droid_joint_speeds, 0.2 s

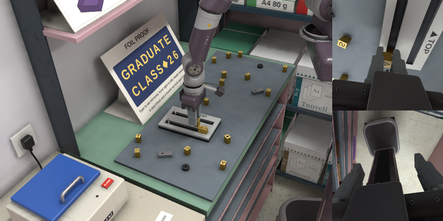R joints -27 0 20 143 0 17 27, 236 -97 1153, 0 0 -100, 0 -100 0, 94. L joints 105 53 28 81 -2 18 -34, -44 585 945, -1 0 -100, 94 -35 -1, 17. Torso joints 904. Base. Camera -1058 507 1783, 78 13 -61, 12 -99 -7

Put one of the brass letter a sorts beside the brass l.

[0.00, 0.00, 0.00, 0.00, 0.00, 0.00, 0.00, 0.00, -0.11, 0.05, 0.00, -0.05, -0.01, 0.00, 0.11, 1.00, 0.000, 0.000, 0.000, 0.00]
